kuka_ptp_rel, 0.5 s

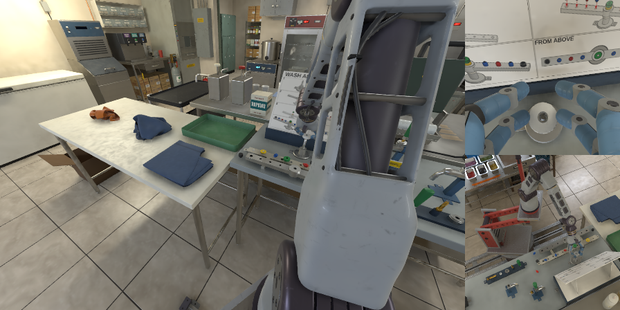R joints 46 25 113 95 -14 11, 695 -512 1011, 27 -62 -74, -92 -39 0, 28, tips 18 -22 147, 18 22 147, -18 23 147, -18 -23 147. Torso joints 403. Base. Head -31 37. Camera 289 145 1388, 69 -41 -60, -52 -86 0

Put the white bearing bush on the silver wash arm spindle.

PTP_REL {A1 0.00, A2 1.89, A3 0.59, A4 -10.07, A5 -0.07, A6 10.37}
GRIP(28.0)
SET_middle({middle_x 0.0, middle_y -1.3, middle_z -0.3})
SET_ring({ring_x 0.0, ring_y 1.4, ring_z -0.7})
